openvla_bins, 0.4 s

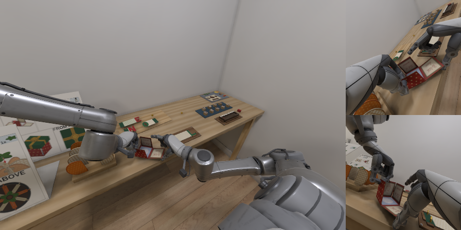R -77 163 571, -71 38 60, -39 -91 12, 74, tips 9 -10 133, 16 112 134, 7 47 80, -11 44 71. L -179 168 543, 3 75 67, -12 66 -74, 0, tips 19 -45 122, 20 -58 123, 7 -48 68, -11 -47 60. Base. Camera 514, 0 -83 -56

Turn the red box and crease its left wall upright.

120 114 126 128 128 128 180 128 128 128 128 128 128 128 128 128 128 128 128 128 136 134 126 127 130 0 127 128 128 128 128 129 128 128 128 128 128 128 128 128 128
